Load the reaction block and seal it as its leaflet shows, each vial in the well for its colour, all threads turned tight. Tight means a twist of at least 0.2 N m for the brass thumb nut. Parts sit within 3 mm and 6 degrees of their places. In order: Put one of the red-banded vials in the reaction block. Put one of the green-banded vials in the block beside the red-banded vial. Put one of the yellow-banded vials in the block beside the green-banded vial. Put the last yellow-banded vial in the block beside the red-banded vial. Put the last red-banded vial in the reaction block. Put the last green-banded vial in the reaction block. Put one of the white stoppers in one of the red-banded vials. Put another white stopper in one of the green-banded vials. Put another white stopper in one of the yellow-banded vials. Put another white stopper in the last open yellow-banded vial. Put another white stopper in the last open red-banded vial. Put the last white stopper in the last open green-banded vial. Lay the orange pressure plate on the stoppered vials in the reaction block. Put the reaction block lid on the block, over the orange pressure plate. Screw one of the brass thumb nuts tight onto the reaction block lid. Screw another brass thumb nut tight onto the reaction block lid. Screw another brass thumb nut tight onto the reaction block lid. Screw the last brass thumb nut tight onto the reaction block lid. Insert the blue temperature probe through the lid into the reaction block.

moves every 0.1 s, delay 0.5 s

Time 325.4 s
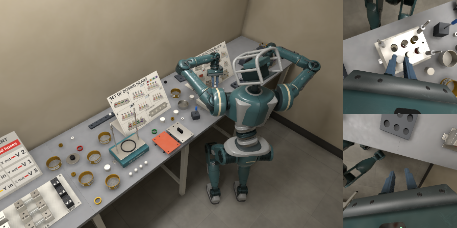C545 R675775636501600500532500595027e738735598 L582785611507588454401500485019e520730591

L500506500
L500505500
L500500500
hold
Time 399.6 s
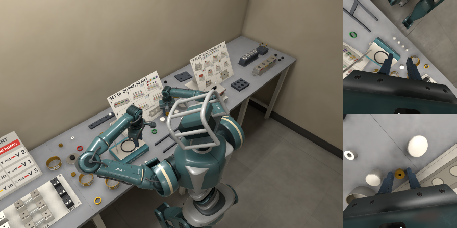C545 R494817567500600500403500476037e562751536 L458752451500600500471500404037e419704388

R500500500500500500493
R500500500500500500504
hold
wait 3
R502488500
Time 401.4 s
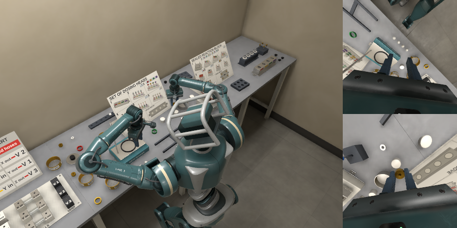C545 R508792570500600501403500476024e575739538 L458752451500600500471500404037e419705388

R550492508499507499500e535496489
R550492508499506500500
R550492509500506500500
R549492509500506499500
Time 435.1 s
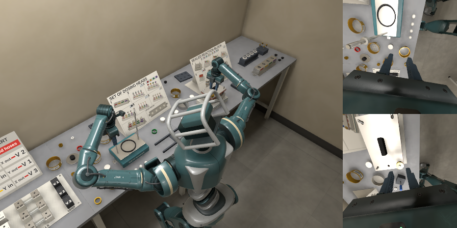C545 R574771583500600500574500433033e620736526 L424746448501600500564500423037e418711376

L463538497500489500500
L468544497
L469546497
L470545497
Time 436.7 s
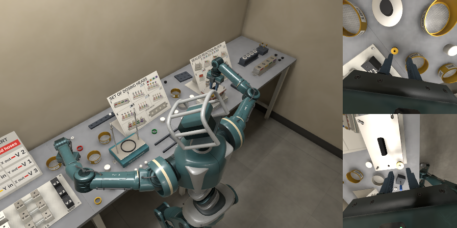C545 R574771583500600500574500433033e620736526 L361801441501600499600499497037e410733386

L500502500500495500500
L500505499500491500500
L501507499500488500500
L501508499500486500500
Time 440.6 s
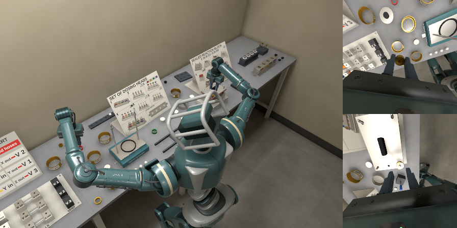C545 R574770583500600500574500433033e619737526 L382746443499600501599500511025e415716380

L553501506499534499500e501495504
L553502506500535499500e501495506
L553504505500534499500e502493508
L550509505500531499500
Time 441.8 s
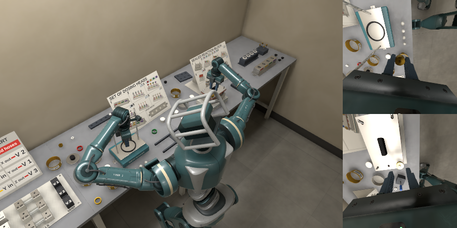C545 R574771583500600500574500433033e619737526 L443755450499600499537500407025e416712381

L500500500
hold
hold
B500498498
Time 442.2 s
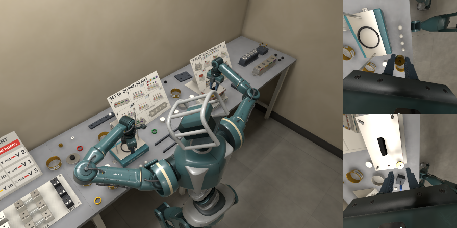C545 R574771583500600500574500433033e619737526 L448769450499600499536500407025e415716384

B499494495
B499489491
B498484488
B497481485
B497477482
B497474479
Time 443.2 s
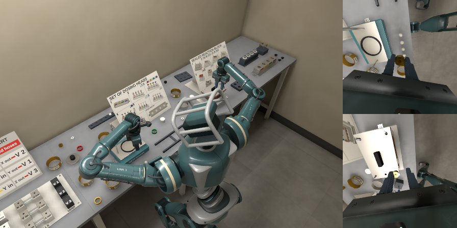C545 R586771585500600500572500430033e629737526 L455769457500600499532499405025e419716391

B495463471
B495463470
B495463470
B495464471
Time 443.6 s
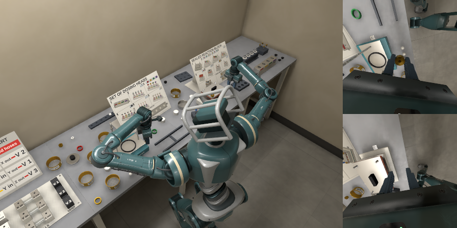C545 R609770587500600500567500425033e648737526 L469769468500600499526499403025e429716405

B495464472
B495466473
B495468475
B496471477
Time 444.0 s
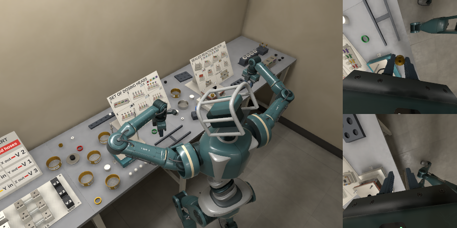C545 R638771587500600500560500420033e672737523 L488769482500600499517499401025e443716423

B496474478
B497477481
B498480484
B498484488
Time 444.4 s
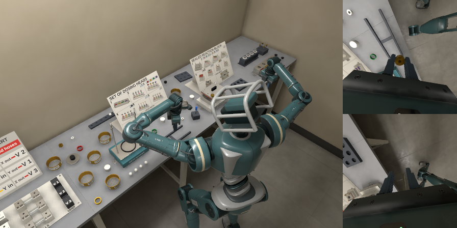C545 R667771586500600500552500415033e695737519 L509769494499600499508499400025e458716439

B498489491
B499494495
B501497497
B508496492
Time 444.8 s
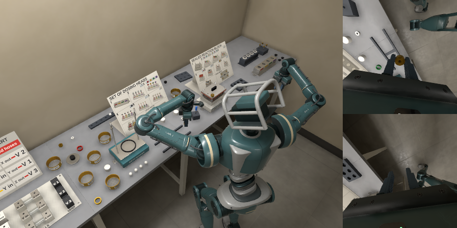C545 R688771582500600500547500412033e711737514 L524769501499600499502499400025e470716449

B520492481
L501500502500500500500 B533486468
B543480458
B551476450
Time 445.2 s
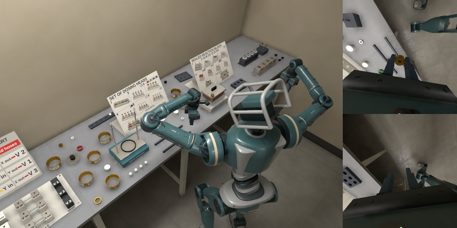C545 R698771580500600500544500410033e719737511 L531769504499600499499499400025e476716454

B554475447
B554475447
B549477451
B543480457
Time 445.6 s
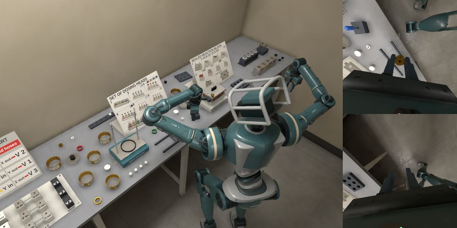C545 R706770583500600500539500408033e724737513 L536769516500600500494500400025e478716469

B533485467
B522491478
hold
hold
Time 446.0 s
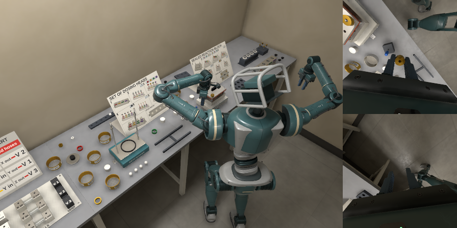C545 R733771591500600500524500403033e739737518 L554769551499600500478499402025e490716513

hold
hold
hold
hold
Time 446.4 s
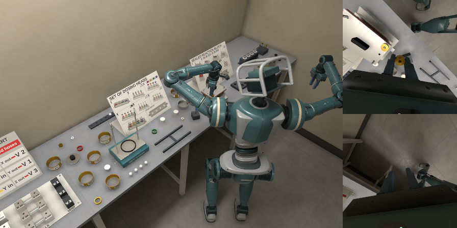C545 R752771593500600500514500401033e750737520 L570769572499600499468499405025e501716541

hold
L504502511500499500500
L508503524500497500500
L512504535500496500500
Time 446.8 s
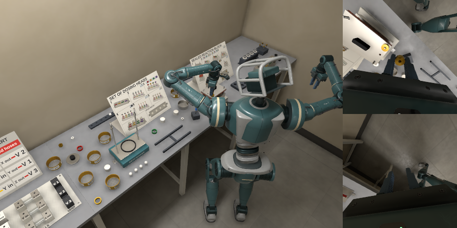C545 R751770592500600500514500401033e750737520 L569769571500600500468500405025e501716541

L514505542500495500500
L515506545501494500500
L516507547501494499500
L516507547501494499500e529498525
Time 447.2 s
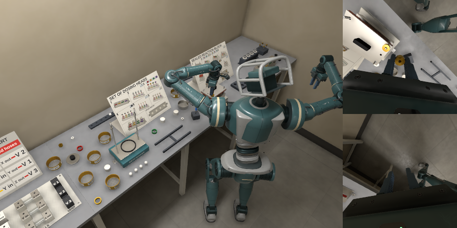C545 R751770592500600500514500401033e750737520 L570769573500600500469500405025e502716543

L516506546501494500500e530498523
L515506545501495500500
L513506541501495500500
L510504531501496500500
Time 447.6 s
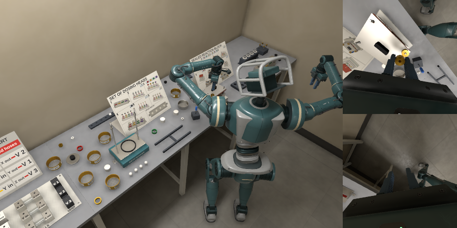C545 R751771592500600500514500401033e750737520 L576771591499600499476499403025e511714553

L507502521501497500500
L504501511
hold
hold
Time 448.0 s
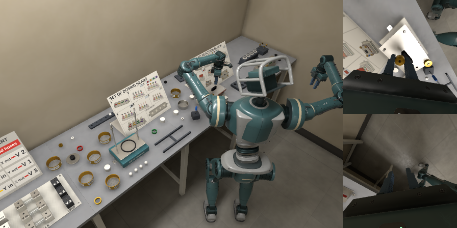C545 R751771592500600500514500401033e750736520 L582774611500600500484499401025e524714564

hold
hold
hold
L499502500
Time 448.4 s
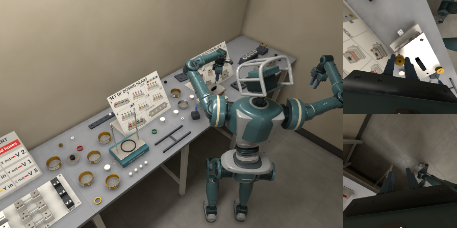C545 R751771592500600500514500401033e750736520 L585775621500600500489500401025e532716569

L498504501
L497505501499500500500
L497505500
L498505500
L498505500
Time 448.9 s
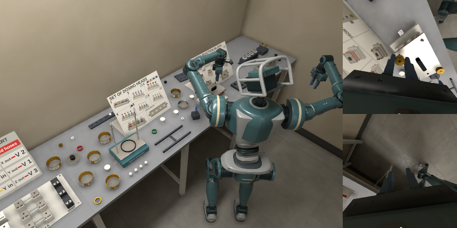C545 R751771592500600500514500401033e750736520 L585775621500600501489501401025e531716569

L499505500
L499506500
L500505500
L500505500
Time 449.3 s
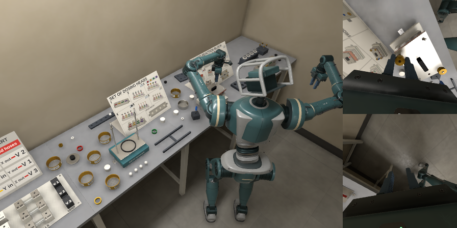C545 R751771592500600500514500401033e750736520 L584777621500600500489500401025e531717569

L500505500
L500506500
L500505500
L500505499
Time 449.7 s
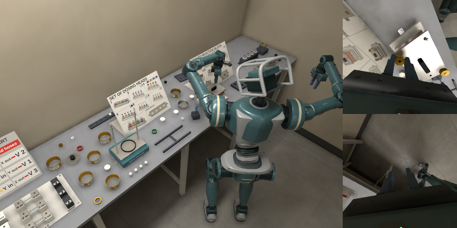C545 R751771592500600500514500401033e750736520 L584780621500600500489500401025e530718569

L500504499
L500500500
hold
hold
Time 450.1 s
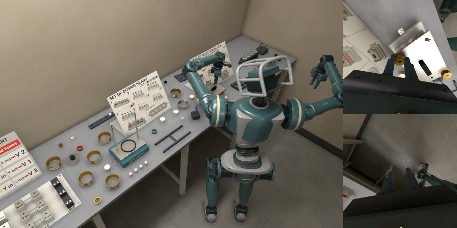C545 R751771592500600500514500401033e750736520 L584782621500600500489500401025e530719569

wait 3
L500500499500504500500
L500500499500524500500
L500500499500546500500
L500500499500556499500
L500500500501557500500
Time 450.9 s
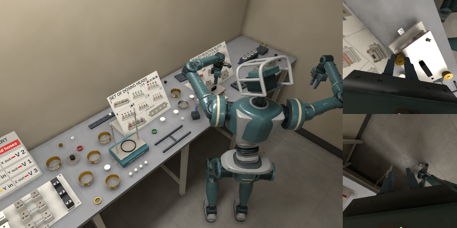C545 R751771592500600500514500401033e750736520 L584783621500600500489500401025e530720569

L500500500501558500500
L500500500501557499500
L500500500501558499500e498503500
L500500500501557500500
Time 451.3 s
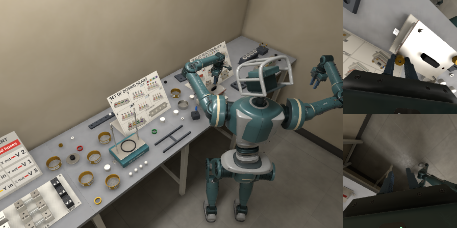C545 R751771593500600500514500401033e750736520 L584783621500600499446499416025e530721570

L500500500501558500500
L500500500501558499500
L500499500501557499500
L500499500501558500500
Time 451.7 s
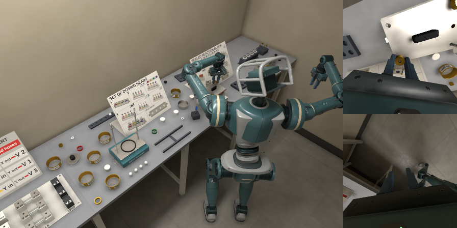C545 R751771592500600500514500401033e750736520 L584783621500600499401500487025e529725570

L500499500501558500500
L500499500501557500500e499502500
L500499500501557500500
L500499500501557500500
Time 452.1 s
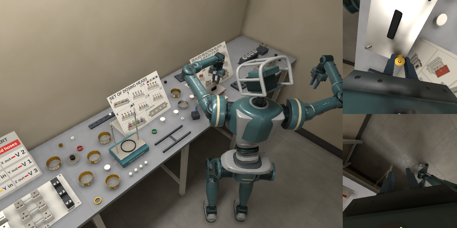C545 R751771592500600500514500401033e750736520 L584783621500600500426500567025e528727570

L500499500501557500500
L500499500501558500500
L500499500501558500500
L500499500501557500500e499499499
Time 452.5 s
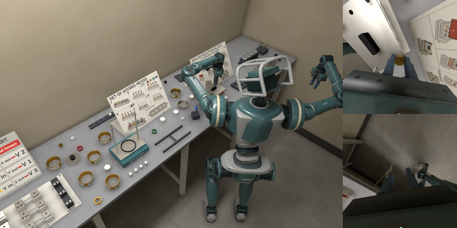C545 R751770593500600500514500401033e750736520 L584783621500600500503500600025e528729571

L500499499501558500500
L500499499501558500500
L500499499501558499500
L500499499501553500500
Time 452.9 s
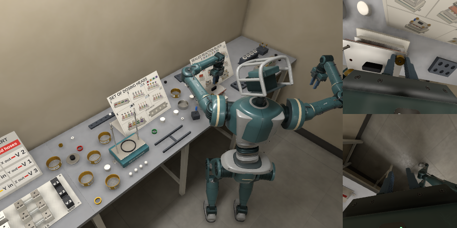C545 R751771593500600500514500401033e750736520 L584783621500600499578501562025e528731571

L500499499500533500500
L500499499500513500500
hold
hold
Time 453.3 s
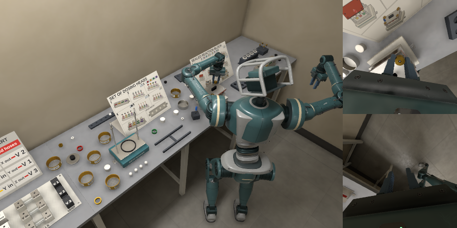C545 R751771593500600500514500401033e750736520 L584783621500600500598500480025e528732571

L500500499500499500510
L500500500500499500508
L499500500
hold
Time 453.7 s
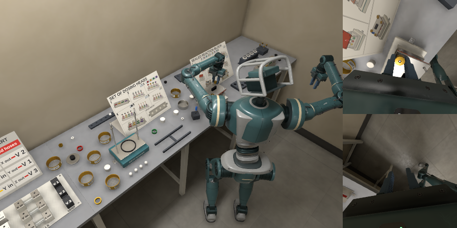C545 R751771593500600500514500401033e750736520 L584783621500600500582500443025e527733571

L500500500499496500500
L500500500499476500500
L500500500500454500500
L500500500500444500500e500494499
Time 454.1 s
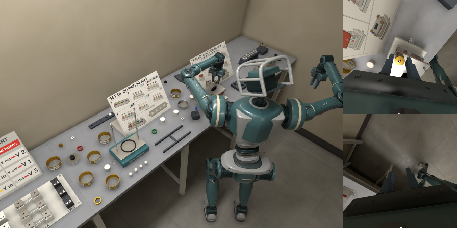C545 R751770592500600500514500401033e750736520 L584783621500600500583500443033e527733571

L500500500499442500500
L501500500499441500500
L501500500499442500500
L500500500500443500500
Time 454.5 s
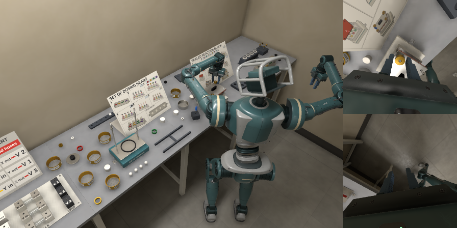C545 R751771592500600500514500401033e750736520 L584783621500600499594500466033e527733571

L500500500500442500500e499494498
L500500500500442500500
L500499500499442500500
L500500500499441499500
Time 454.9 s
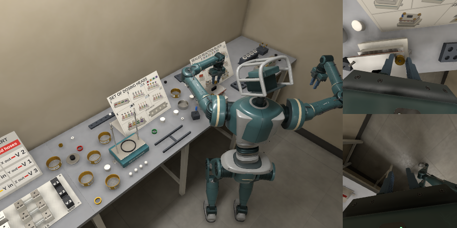C545 R751771592500600500514500401033e750736520 L584783621500600499586501550033e528731571

L500500500500441500500e500495499
L500500500500442500500
L500500500499441500500
L499501500499441500500e501494499
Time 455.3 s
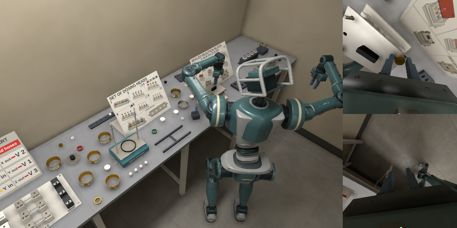C545 R751771592500600500514500401033e750736520 L584783621500600500517500598033e528729571

L500500500500441500500
L500500499500443500500
L500500499499442500500
L500500500499441500500e502493499
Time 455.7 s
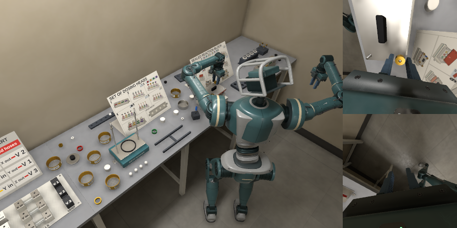C545 R751770592500600500514500401033e750736520 L584783621500600500435500576033e528728571

L500500501499441500500
L500500500499443500500
L500500500499442500500
L500500500500442500500e503490498
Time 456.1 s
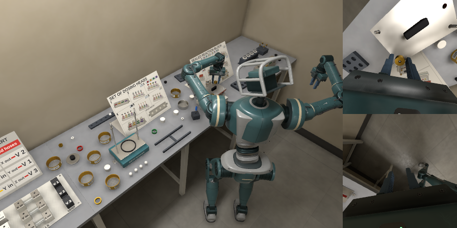C545 R751771592500600500514500401033e750736520 L584783621500600500400500499033e528726570

L501500500500441500500
L501500499499442500500
L500500500499446500486
L499500500499466500500
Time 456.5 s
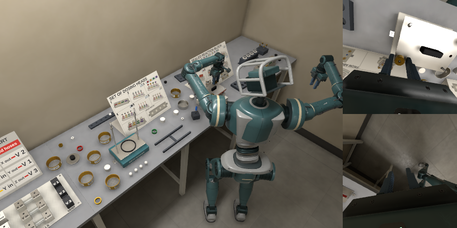C545 R751771592500600500514500401033e750736520 L584783621500600499437500422033e529723570

L500499500500488500500
hold
L500500499500504500500
L500500499500525500493
